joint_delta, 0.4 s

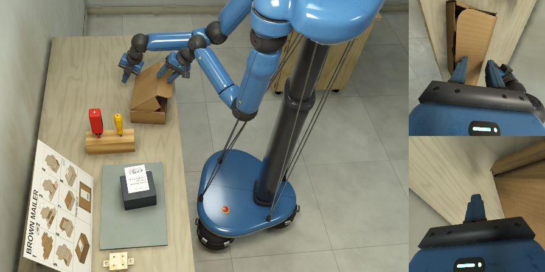R joints -18 25 66 -3 -71 -67, 636 -49 83, 34 6 -94, -94 10 -33, 0. L joints -44 -1 115 -27 -91 -42, 446 3 183, 56 9 -82, 81 13 57, 42. Torso joints 835. Base. Camera 184 1304 1463, 3 -62 -78, -99 -14 7

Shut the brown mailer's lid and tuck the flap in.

R474524463583434382500 L512501480508525492500 B500500500
